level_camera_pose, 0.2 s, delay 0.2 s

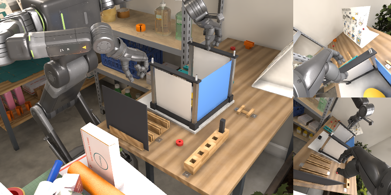R -63 542 947, 8 100 5, 76 -9 64, 23, tips 15 28 125, 24 66 126, 7 66 126, -10 40 66, -22 39 59. L 259 571 1240, 3 100 2, -69 3 -72, 35, tips 15 -22 124, 24 -72 126, 6 -72 125, -10 -40 66, -21 -39 59. Base. Camera 1629, -3 56 83, 100 5 0
R484635487508600505576491564023t500500500i500500500m500500500r500500500l500500500 L565643560503600502431503428035t500500500i500500500m500500500r500500500l500500500 B500500500

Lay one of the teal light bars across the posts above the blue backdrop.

Rr500501499 L569636560503600501420503440035t500501500i500499500m500499500l500500499
